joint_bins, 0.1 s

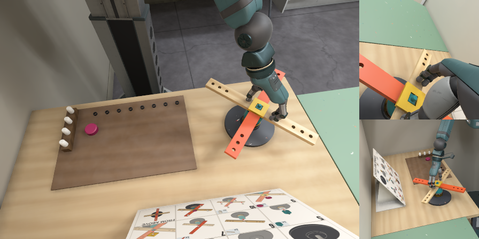R joints -56 71 66 14 3, 425 582 126, -10 -9 -99, 58 80 -14, 70, tips 15 8 125, 23 92 125, 6 93 125. Torso joints 820. Base. Camera 774 392 605, -51 -9 -86, -9 99 -5

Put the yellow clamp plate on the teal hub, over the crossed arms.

128 128 128 128 128 179 128 128 128 128 128 128 128 128 128 128 128 128 128
